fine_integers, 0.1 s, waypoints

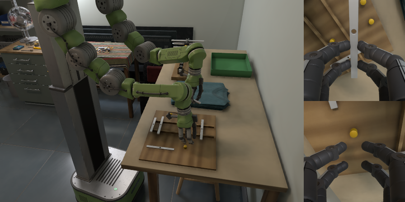R 638 -132 73, 19 0 -98, -1 100 0, 22, tips 18 -19 146, 18 19 147, -18 19 147, -18 -19 146. L 596 68 164, -2 0 -100, 39 92 -1, 6, tips 18 10 146, 18 -12 146, -18 -11 146, -18 11 146. Base. Camera 834 -949 827, -35 76 -54, 92 39 -4
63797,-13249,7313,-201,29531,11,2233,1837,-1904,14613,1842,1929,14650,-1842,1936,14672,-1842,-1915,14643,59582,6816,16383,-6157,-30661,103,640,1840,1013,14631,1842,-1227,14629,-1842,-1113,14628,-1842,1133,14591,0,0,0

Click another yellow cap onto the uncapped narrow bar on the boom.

63814,-13275,5080,-77,29468,-1,2305,1837,-1893,14610,1842,1983,14719,-1842,1986,14659,-1842,-1890,14638,59503,6731,16309,-6253,-30633,73,0,1839,-251,14031,1842,789,13670,-1842,737,13732,-1842,-759,13725,-6,-36,-4
